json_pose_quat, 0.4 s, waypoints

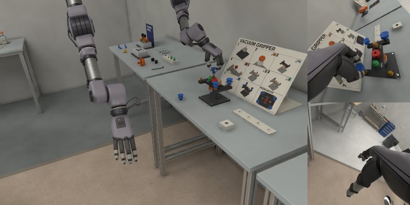R 615 -96 43, 0 0 -100, 100 0 0, 96, tips 15 -12 123, 26 105 124, 5 106 125, -16 106 122, -40 102 103. L 208 439 148, 3 3 -100, -77 -64 -4, 17, tips 15 -30 124, 22 -62 125, 5 -62 125, -12 -43 56, -28 -41 51. Base. Camera 1408 -143 640, -87 17 -46, 23 97 -8
{"right": {"position": [0.615, -0.096, 0.043], "rotation": [0.000, 0.707, 0.707, 0.000], "gripper": 0.096, "thumb": [0.015, -0.012, 0.123], "index": [0.026, 0.105, 0.124], "middle": [0.005, 0.106, 0.125], "ring": [-0.016, 0.106, 0.122], "little": [-0.040, 0.102, 0.103]}, "left": {"position": [0.208, 0.439, 0.148], "rotation": [0.022, -0.906, 0.424, -0.006], "gripper": 0.017, "thumb": [0.015, -0.030, 0.124], "index": [0.022, -0.062, 0.125], "middle": [0.005, -0.062, 0.125], "ring": [-0.012, -0.043, 0.056], "little": [-0.028, -0.041, 0.051]}, "base": [0.000, 0.000, 0.000]}

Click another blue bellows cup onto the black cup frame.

{"left": {"position": [0.207, 0.439, 0.142], "rotation": [0.015, -0.906, 0.423, -0.001], "gripper": 0.002, "thumb": [0.017, -0.047, 0.119], "index": [0.021, -0.053, 0.122], "middle": [0.005, -0.055, 0.122]}}
